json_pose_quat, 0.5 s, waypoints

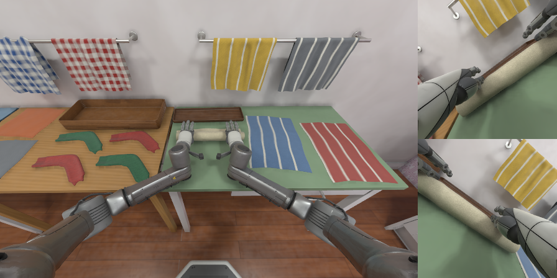R 716 -110 800, 47 0 -88, 88 0 47, 38, tips 31 106 99, 29 155 105, 5 166 110, -19 157 105. L 716 101 801, 48 0 -88, -88 0 -48, 39, tips 31 -105 100, 29 -155 105, 4 -166 110, -19 -157 105. Base. Head 0 46. Camera 135 0 1427, 70 0 -72, 0 -100 0
{"right": {"position": [0.716, -0.110, 0.800], "rotation": [0.172, 0.686, 0.685, 0.174], "gripper": 0.038, "thumb": [0.031, 0.106, 0.099], "index": [0.029, 0.155, 0.105], "middle": [0.005, 0.166, 0.110], "ring": [-0.019, 0.157, 0.105]}, "left": {"position": [0.716, 0.101, 0.801], "rotation": [0.175, -0.685, 0.686, -0.175], "gripper": 0.039, "thumb": [0.031, -0.105, 0.100], "index": [0.029, -0.155, 0.105], "middle": [0.004, -0.166, 0.110], "ring": [-0.019, -0.157, 0.105]}, "base": [0.000, 0.000, 0.000], "head": [0.000, 0.799]}

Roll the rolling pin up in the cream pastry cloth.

{"right": {"position": [0.717, -0.111, 0.798], "rotation": [0.174, 0.686, 0.686, 0.171], "gripper": 0.044, "thumb": [0.029, 0.101, 0.105], "index": [0.028, 0.155, 0.105]}, "left": {"position": [0.717, 0.101, 0.800], "rotation": [0.175, -0.684, 0.686, -0.173], "gripper": 0.044, "thumb": [0.030, -0.100, 0.105]}}
